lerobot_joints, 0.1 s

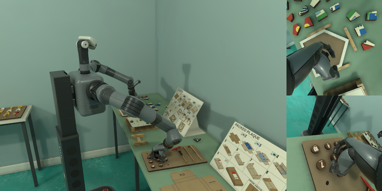R joints 26 92 -62 100 128 -62 -117, 342 -416 11, 1 -1 -100, -34 94 -1, 11, tips 17 27 107, 26 65 109, 6 44 73, -13 40 65. L joints 72 77 -94 90 102 -53 111, 601 355 107, 8 -70 -71, -8 -71 70, 14, tips 17 -25 107, 26 -68 109, 6 -44 74, -13 -40 67. Torso joints 705. Base. Camera -291 -1381 830, 46 83 -32, 87 -49 -2
{"right_j1.pos": 25.5, "right_j2.pos": 91.6, "right_j3.pos": -61.8, "right_j4.pos": 100.2, "right_j5.pos": 128.3, "right_j6.pos": -62.0, "right_j7.pos": -116.8, "right_grip.pos": 11, "right_thumb_x.pos": 17.2, "right_thumb_y.pos": 27.0, "right_thumb_z.pos": 107.4, "right_index_x.pos": 25.6, "right_index_y.pos": 64.5, "right_index_z.pos": 108.7, "right_middle_x.pos": 5.6, "right_middle_y.pos": 43.8, "right_middle_z.pos": 73.4, "right_ring_x.pos": -13.1, "right_ring_y.pos": 40.2, "right_ring_z.pos": 65.4, "left_j1.pos": 71.5, "left_j2.pos": 77.2, "left_j3.pos": -93.9, "left_j4.pos": 89.6, "left_j5.pos": 102.4, "left_j6.pos": -52.9, "left_j7.pos": 111.2, "left_grip.pos": 15, "left_thumb_x.pos": 17.0, "left_thumb_y.pos": -25.0, "left_thumb_z.pos": 107.3, "left_index_x.pos": 25.9, "left_index_y.pos": -67.7, "left_index_z.pos": 108.5, "left_middle_x.pos": 5.6, "left_middle_y.pos": -44.1, "left_middle_z.pos": 74.4, "left_ring_x.pos": -13.1, "left_ring_y.pos": -40.2, "left_ring_z.pos": 66.7, "t1.pos": 705.5, "forward.pos": 0.0, "left.pos": 0.0, "turn_left.pos": 0.0}

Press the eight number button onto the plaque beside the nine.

{"right_j1.pos": 25.6, "right_j2.pos": 92.8, "right_j3.pos": -61.3, "right_j4.pos": 101.3, "right_j5.pos": 128.9, "right_j6.pos": -62.4, "right_j7.pos": -116.4, "right_grip.pos": 0, "right_thumb_x.pos": 18.2, "right_thumb_y.pos": 33.0, "right_thumb_z.pos": 105.4, "right_index_x.pos": 25.6, "right_index_y.pos": 58.5, "right_index_z.pos": 106.7, "right_middle_x.pos": 5.6, "right_middle_y.pos": 43.8, "right_middle_z.pos": 70.4, "right_ring_x.pos": -13.1, "right_ring_y.pos": 40.2, "right_ring_z.pos": 62.4, "left_j1.pos": 71.5, "left_j2.pos": 77.2, "left_j3.pos": -93.9, "left_j4.pos": 89.6, "left_j5.pos": 102.5, "left_j6.pos": -52.9, "left_j7.pos": 111.1, "left_grip.pos": 15, "left_thumb_x.pos": 16.9, "left_thumb_y.pos": -25.0, "left_thumb_z.pos": 107.3, "left_index_x.pos": 25.6, "left_index_y.pos": -67.0, "left_index_z.pos": 108.5, "left_middle_x.pos": 5.6, "left_middle_y.pos": -44.2, "left_middle_z.pos": 74.0, "left_ring_x.pos": -13.1, "left_ring_y.pos": -40.2, "left_ring_z.pos": 66.9, "t1.pos": 705.5, "forward.pos": 0.0, "left.pos": -0.1, "turn_left.pos": 0.0}
